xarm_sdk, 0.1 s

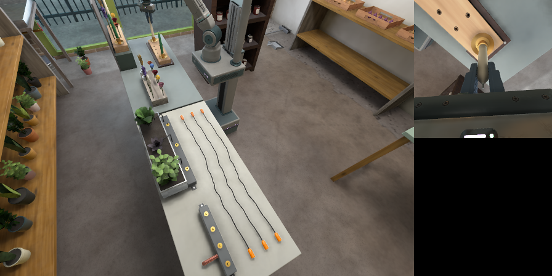R 367 -497 204, 0 -1 -100, 75 -66 1, 16. Base. Camera 712 1116 873, -28 -48 -83, -88 47 4
arm.set_servo_cartesian([367.3, -496.7, 204.1, 179.6, 0.6, 48.3])
arm.set_gripper_position(123)
base.move(0.0, 0.0, 0.0)

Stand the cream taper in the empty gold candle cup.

arm.set_servo_cartesian([368.3, -496.7, 195.1, 179.8, 0.5, 48.3])
arm.set_gripper_position(99)
